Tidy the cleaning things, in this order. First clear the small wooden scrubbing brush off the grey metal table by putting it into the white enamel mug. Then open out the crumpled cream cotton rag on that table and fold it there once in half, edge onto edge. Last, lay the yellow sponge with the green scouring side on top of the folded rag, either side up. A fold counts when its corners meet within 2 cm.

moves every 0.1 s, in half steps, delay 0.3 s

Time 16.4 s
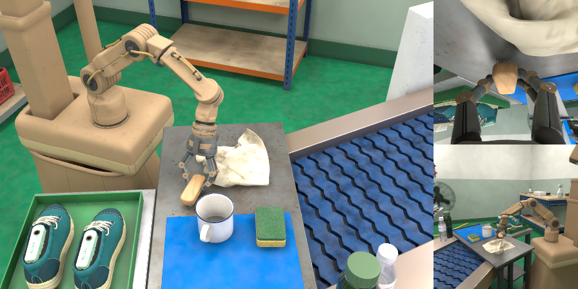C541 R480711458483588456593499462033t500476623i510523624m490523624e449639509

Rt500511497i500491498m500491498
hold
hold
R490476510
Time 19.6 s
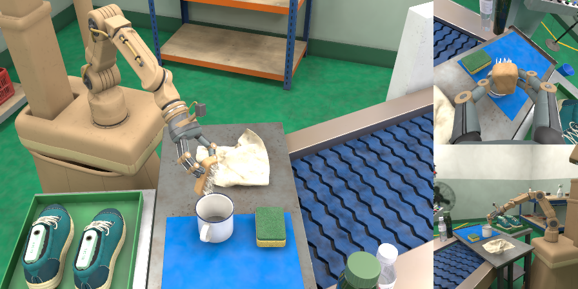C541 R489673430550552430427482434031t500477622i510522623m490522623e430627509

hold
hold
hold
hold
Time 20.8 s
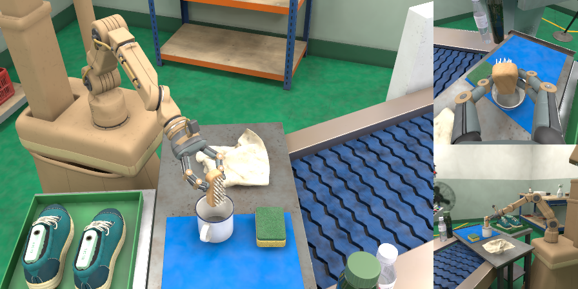C541 R490682427553547429421498439031t500477622i510522623m490522623e432630505

R500520500t500503500i500498500m500498500
Rt500499500i500501500m500501500
Rt500499500i500501500m500501500
R500500500t500498500i500502500m500502500
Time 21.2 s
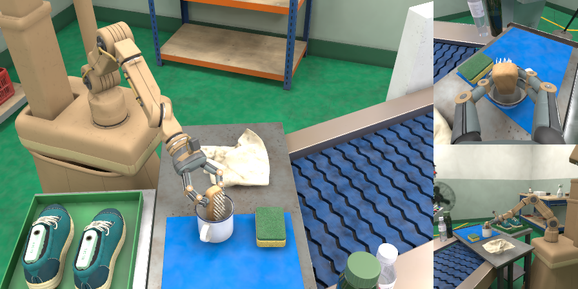C541 R490692427553547429421497439032t500476622i510523623m490523623e435634502

Rt500498500i500502500m500502500
Rt500498500i500503500m500503500
hold
hold
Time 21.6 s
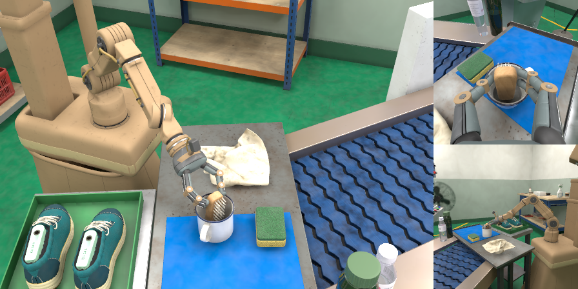C541 R490692427553547429421498439037t500474623i510525623m490525624e435634502

hold
R500496500
R495480505
R489462512
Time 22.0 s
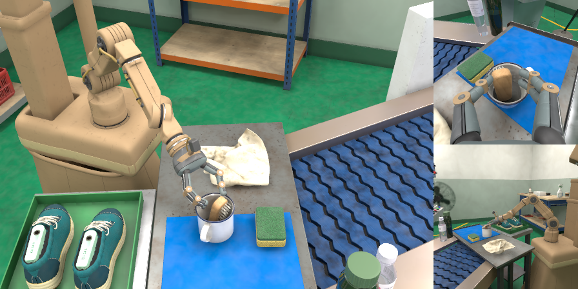C541 R490692427553547429421498439040t500473622i510527623m490527624e435634502

R482454523
R479458536502498502500t500498500i500502500m500502500
R506472555507486514500t500492500i500508500m500508500
R538488568512474529500t500487500i500513500m500513500
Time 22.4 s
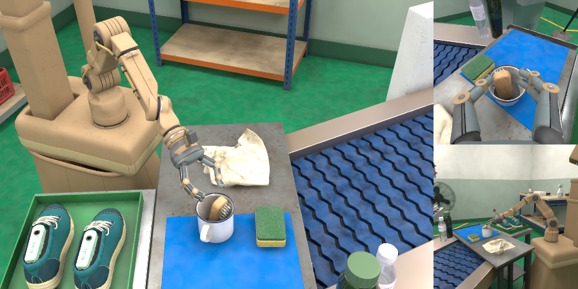C541 R488684431553547429421497439040t500473622i510527623m490527624e431629506

R550500575515468534500t500484500i500516500m500516500
R554508578514464536500
R556514578516462537500
R554522576517460535500
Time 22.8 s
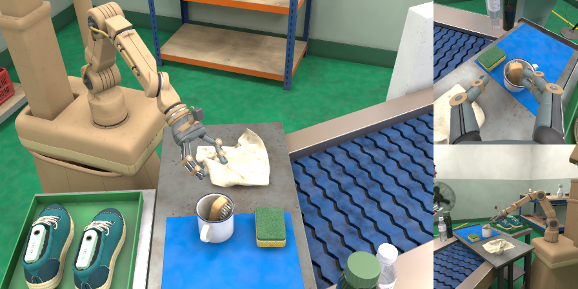C541 R493681445554561442433490427063t500461623i510538624m490538624e429625513

R552528576517460533500
R551534573519462533500
R551540571518462531500
R550544569518462529500
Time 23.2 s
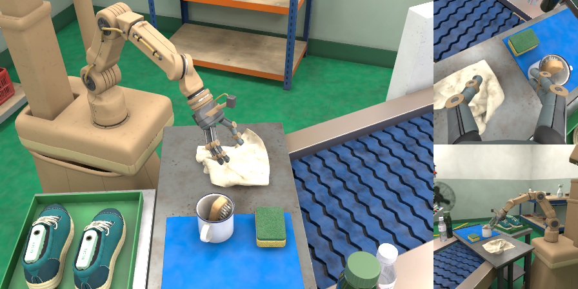C541 R505685462548580465460485409076t500455623i510545624m490545624e436628513

R546548566519464525500
R542550559518468521500
R526532537509480512500
hold
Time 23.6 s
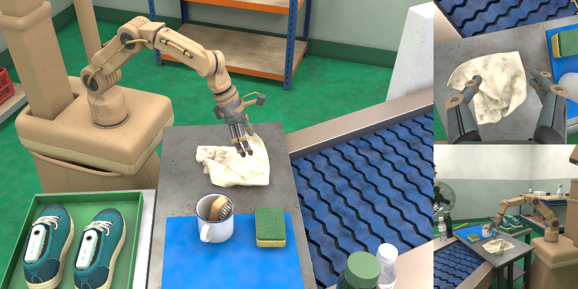C541 R515695478535593489490492401076t500454623i510545624m490545624e449639511

hold
R498500498
hold
hold
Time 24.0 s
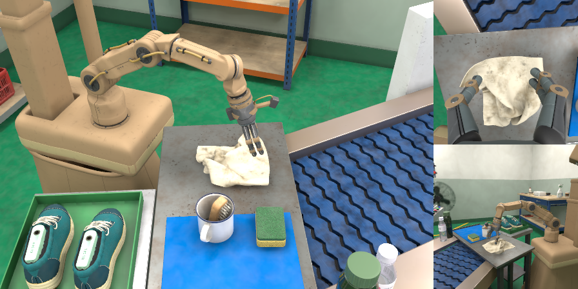C541 R519699483531595495499496400076t500454623i510545624m490545624e454644510

hold
hold
R497520497503500507500
R497544495503500513500
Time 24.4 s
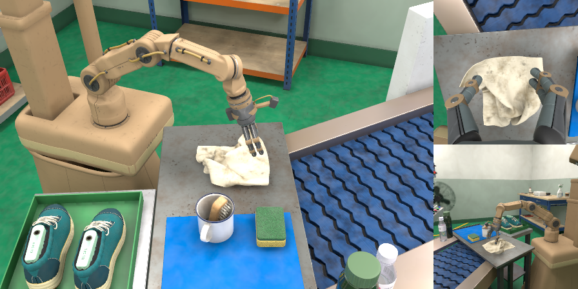C541 R519699483531595495499496400076t500454623i510545624m490545624e454644510

R501558494502500511500
R505562495
R505548497
R500530498
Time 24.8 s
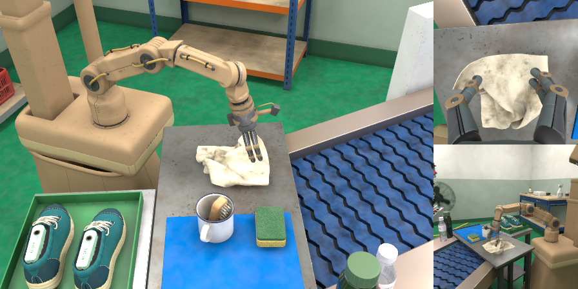C541 R518707483525597497499497400076t500454623i510545624m490545624e457650509

R498514498
hold
hold
hold
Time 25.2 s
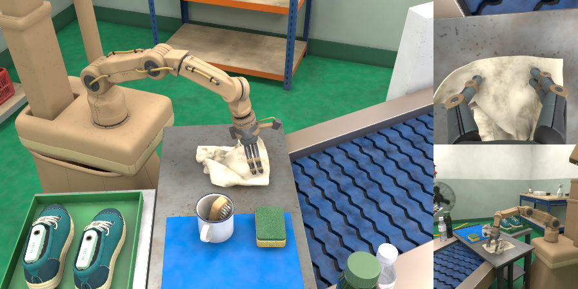C541 R519715483525597497499497400076t500454622i510545624m490545624e458653508

R500504498
R500506498m500500499
Rt500500499
hold
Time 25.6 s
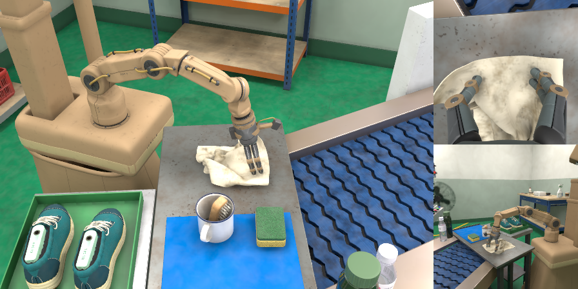C541 R519715483525597497499497400076t500454622i510545624m490545624e458653508

hold
Rt500501500
hold
R500506498t500501501
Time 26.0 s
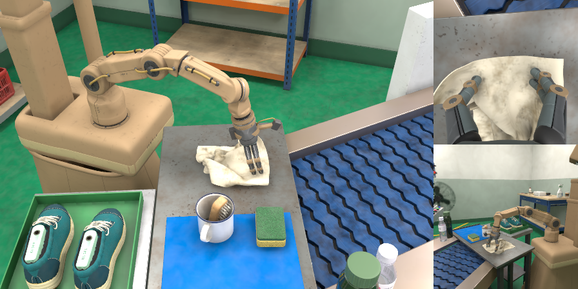C541 R519715483525597497499497400077t500454621i510545624m490545622e458653508

R500508498m500500501
Rt500502501
hold
hold
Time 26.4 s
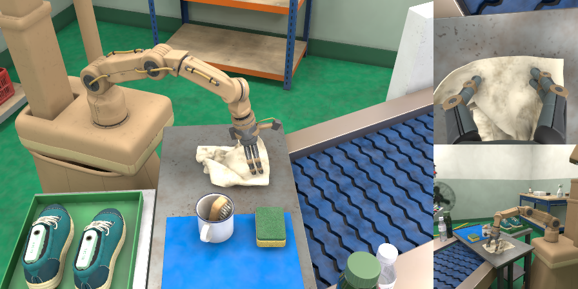C541 R519715483525597497499497400077t500454622i510545624m490545622e458653508

R489510514504522511500
R477512528506544520500
R474512535507552522500t500500501m500497501
R471514536509552523500t500498501m500496501
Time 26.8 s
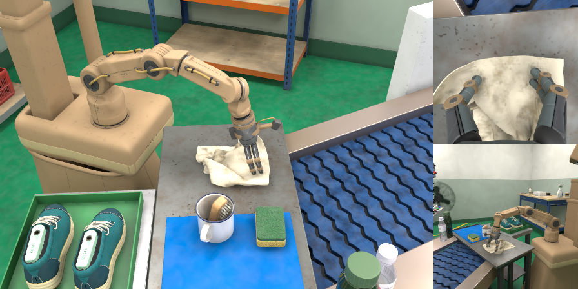C541 R518715484522598497492498400076t500456622i510545624m490547623e458653509

R472514535508554518500t500497501m500495502
R472514535507556514500m500494501
R471514536506556510500t500497500m500493501
R469514536505558505500t500502500i500499500m500496501
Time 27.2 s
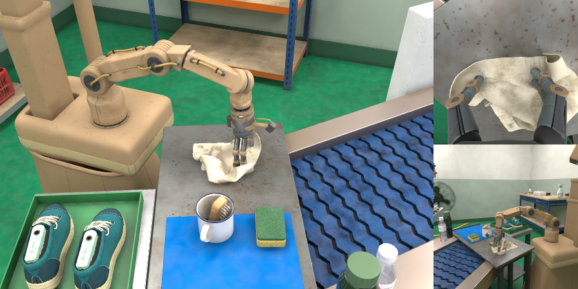C541 R511715491506600497454500411076t500456623i510545624m490548623e459651513

R469514538503558503500t500507500i500495500m500495501
R470514540503558503500t500508500i500494500m500495501
R470514542503558503500t500506500
R467514544504556501500t500503500i500498500
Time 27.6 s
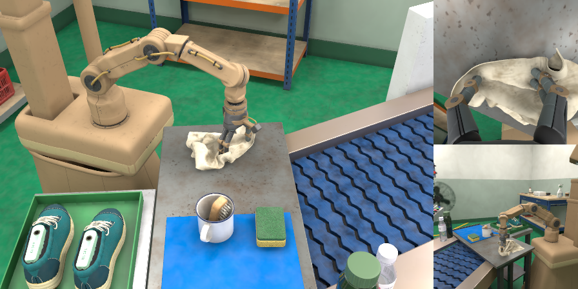C541 R505715500501600498421500439076t500456622i510545623m490547623e456643517

R467514546502552500500
R466514550502546500500m500497501
R463514553502536500500t500501500
R464514551502528500500
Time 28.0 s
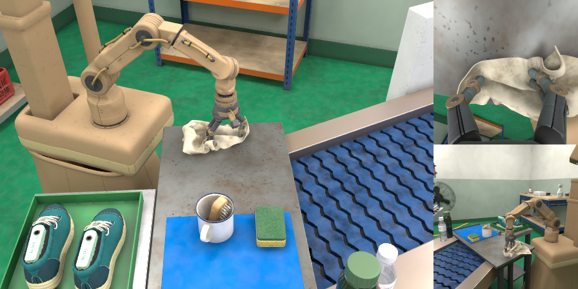C541 R498715509500600498403500476069t500459622i510541623m490544623e451636522

R478514534504518499500
hold
hold
R499514494
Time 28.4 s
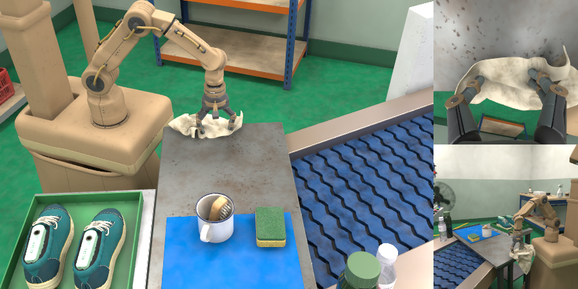C541 R491715519500600499400500497069t500459622i510540622m490544623e447631527

R500514465500500500500
R504514431
R503514415
R503514415
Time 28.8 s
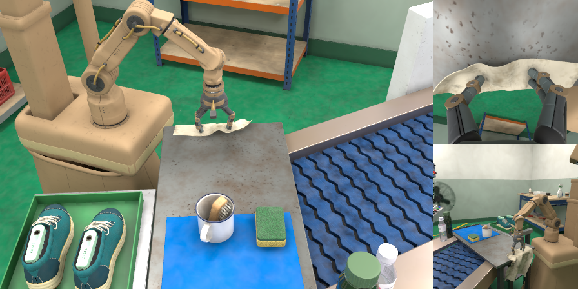C541 R491715517499600500400499497069t500459622i510541622m490544623e447632525

R503514415
R504514413t500500501
R503514415
R503514415
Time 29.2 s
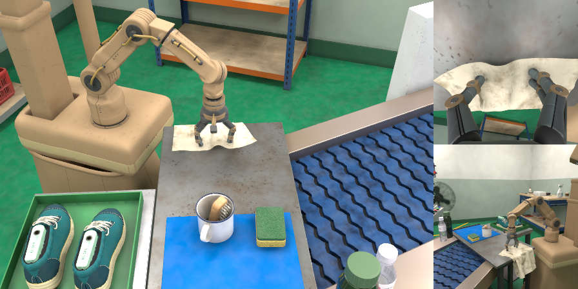C541 R491715499499600500400499497069t500459622i510541622m490544623e448635517

R504514413
R505514415t500502500
R505514415
R504508421
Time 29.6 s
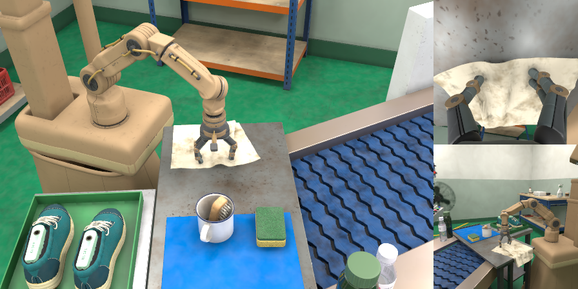C541 R492715481500600500400500497071t500457622i510541622m490544623e450642508

R502486455
R502460492
R499442512t500496500i500503500m500501500
R498442516t500495500i500504500m500503499
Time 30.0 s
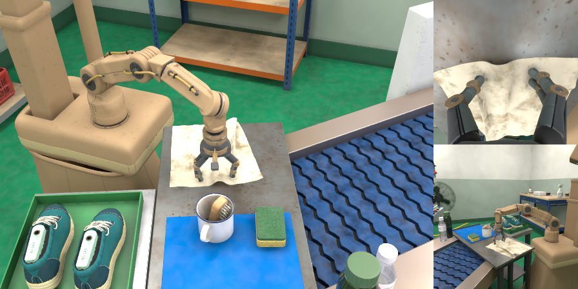C541 R492714467499600500400499497069t500459622i510541623m490543623e452651500

R500464508
Rm500502500
hold
hold
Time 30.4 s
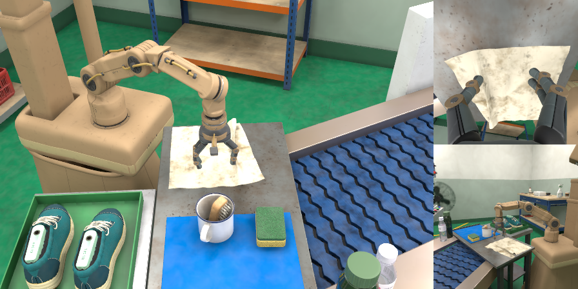C541 R492703470500600499400500497075t500455622i510544623m490544623e450646502

R511500540502502502500t500505500i500496500m500497500
R523500579t500510500i500491500m500491500
R526498590502500502500t500512500i500487500m500488500
R525498590i500487500m500488500
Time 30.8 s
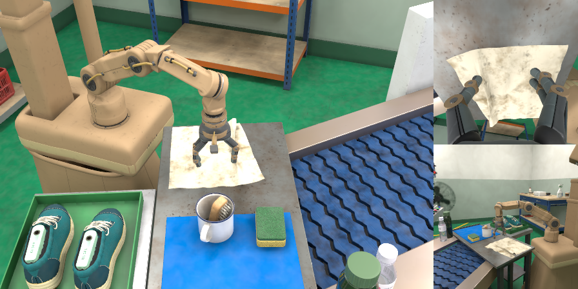C541 R493703473499600500400499498075t500455622i510544623m490545623e451645504

R526500590t500505500i500489500m500488500
R525502588500500498500t500503500i500495500m500495500
R521510579t500504500i500496500m500495500
R518522564501500496500t500505500m500497500
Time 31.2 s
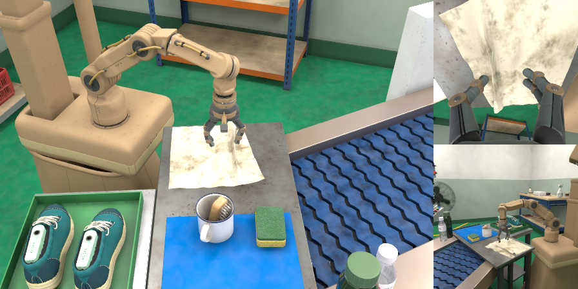C541 R499702494498600500400498498050t500467622i510530623m490531623e452640515

R512542538t500505500m500497500
R505558513i500497500m500497500
R502552502i500499500m500499500
R500534500m500499500
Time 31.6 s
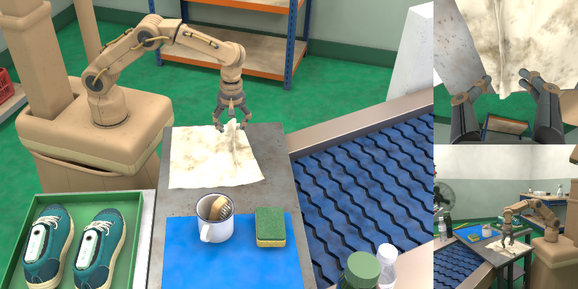C541 R503708508499600499400499498041t500472622i510526623m490527623e454639521

R502516498t500495501i500505501m500505501
Rt500485501i500515501m500515501
R507510497500498500500t500479500i500522500m500521500
R507510497t500480500i500521500m500521500
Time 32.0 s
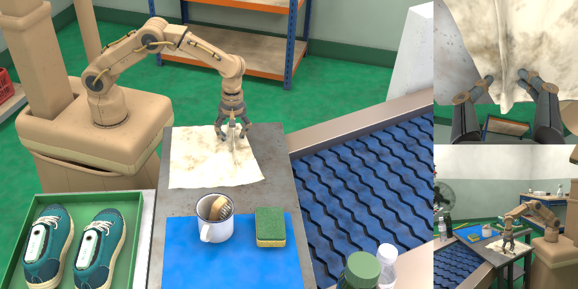C541 R504715508500600500400500498038t500473622i510525623m490526623e455641521

R507510497t500485498i500519499m500519499
R507510497t500490499i500514499m500514499
R507508497t500492498i500512498m500510498
R507508497i500511499m500506499
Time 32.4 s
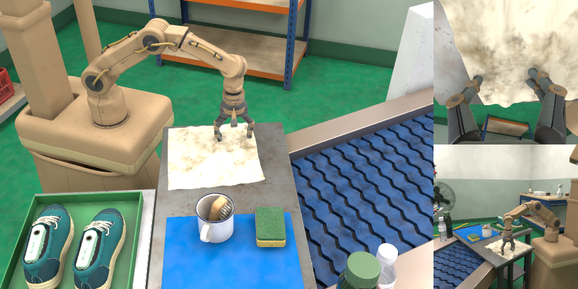C541 R505715509499600500400499497077t500453623i510543623m490546623e456642521

R507508497t500493498m500497500
R507508497t500493499i500509499m500494501
R505506497i500505499m500494501
R505506497t500505502i500498501
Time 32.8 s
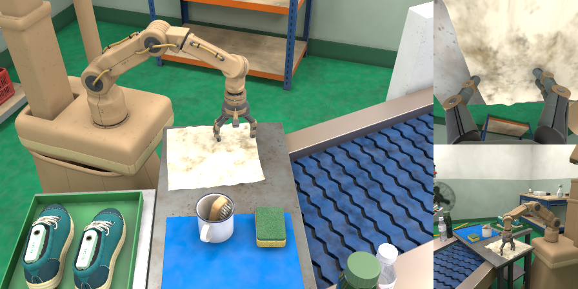C541 R506715509500600499400500497090t500449621i510551622m490554622e457643521

R507506495t500511502i500492502m500493502
R509506496t500516502i500487502m500489502
R507506497t500515501m500489502
R507508497i500490501
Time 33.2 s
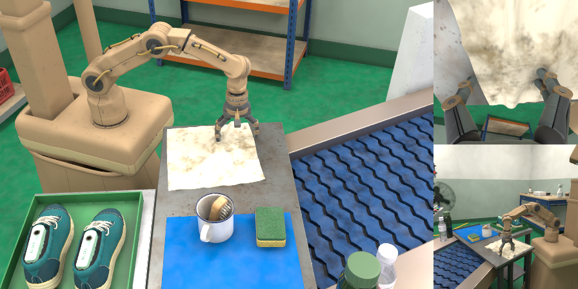C541 R507715509500600500400500497090t500448622i510553622m490552622e458645521

hold
R503504497m500496501
R501476496t500502500i500497500
R499444494500496500500t500502500i500496500m500496500
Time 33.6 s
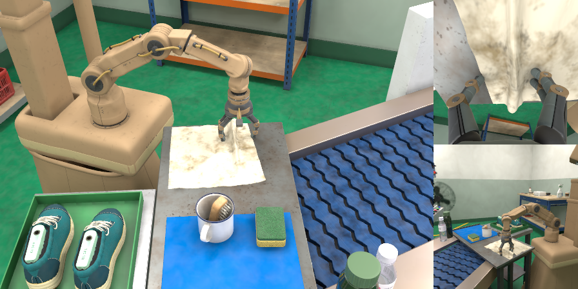C541 R508715509500600499400500497072t500459623i510545623m490546623e459646521

R494442482500482500500t500506500i500494500m500494500
R487460468502466500500t500507499i500494500m500493500
R484480455502452502500t500498499i500497499m500498499
R480492446502442502500t500501500i500494500m500495500
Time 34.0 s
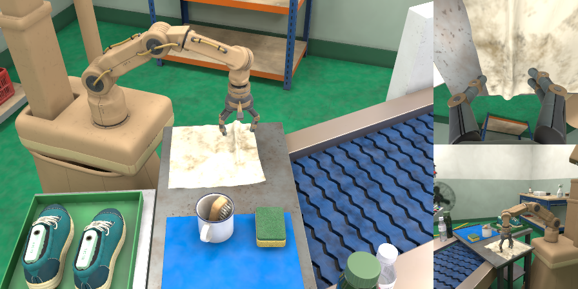C541 R508706507500600499400500491063t500463623i510540624m490541624e457643521

R478496444502440502500t500506500i500489500m500491499
R478498446502440502500t500511500i500488500m500488500
R480498446502440502500t500512500i500488500m500488500
R480498446500440500500t500510500i500490500m500488500
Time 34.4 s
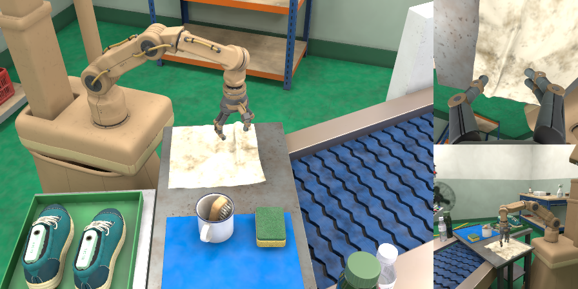C541 R504703496498600501413499451052t500467622i510532623m490534623e455643515

R478500446500440498500t500505500i500495500m500495500
R478498446500438498500t500504500i500496500m500494500
R478498446500438500500t500503499i500497499m500497499
R480498446500440500500t500507498i500494499m500494499
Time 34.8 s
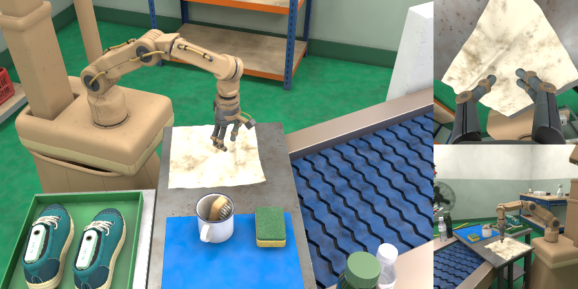C541 R499703484498600501444500417027t500479622i510520623m490521623e453644510

R480498446498440498500t500501500i500499500m500498500
R481498450498444498500t500499501
R486500470498466500500
R496502489498488500500
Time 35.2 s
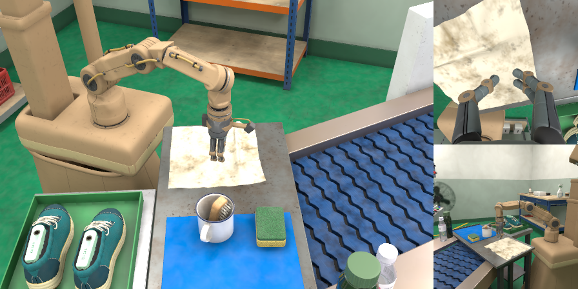C541 R494702473500600500487500401018t500484621i510516623m490517623e451646504

R500500498t500499500
hold
R500502498
R500522490
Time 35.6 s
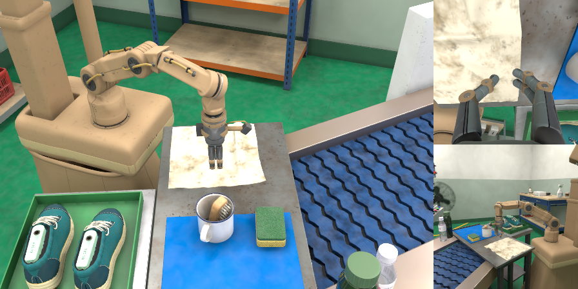C541 R492702469500600499503499400021t500482622i510517623m490518623e450647502

R498542481
R502552484
R504552493
R503540497
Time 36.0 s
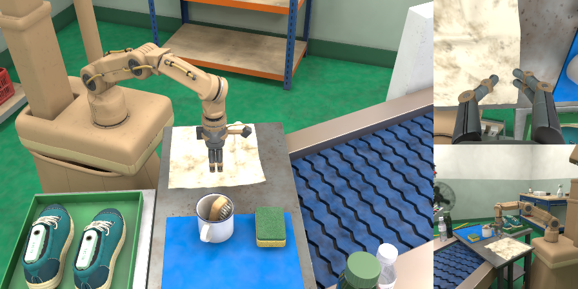C541 R492707467500600499503499400022t500481622i510517623m490518623e451649501

R500526498
hold
R500512498t500504500i500496500m500496500
hold
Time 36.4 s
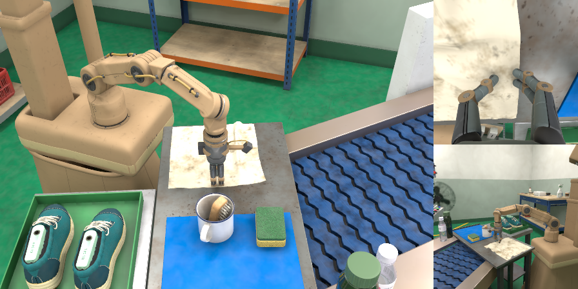C541 R493715466500600499502499400021t500482622i510517623m490517623e452652500

hold
Rt500503501i500497501m500497501
Ri500497501m500497501
Rt500503501i500497501m500497501
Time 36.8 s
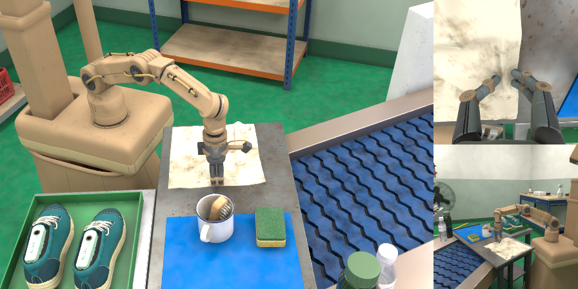C541 R493715466501600499502499400013t500486621i510513622m490513622e452652500

R500512498t500503501i500496501m500496501
Rt500503501i500496501m500496501
Rt500503501i500496501m500496501
Rt500499500i500501500m500496500
